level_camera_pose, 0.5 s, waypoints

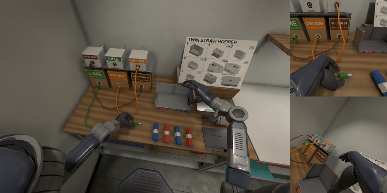R 233 470 408, -50 67 55, -34 -74 58, 96, tips 15 -12 123, 21 106 124, 4 106 125, -13 107 122, -28 104 102. L -78 636 317, 58 81 9, 15 0 -99, 14, tips 14 -26 125, 15 -67 126, 7 -43 74, -10 -41 66, -22 -39 60. Base. Camera 675, 0 77 64, 100 0 0
R558618352450567555466426558096t500500500i500500500m500500500r500500500l500500500 L481659329558581509515500401014t500500500i500500500m500500500r500500500l500500500 B500500500

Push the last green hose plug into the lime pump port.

L483664331558581507510501401015m499500500
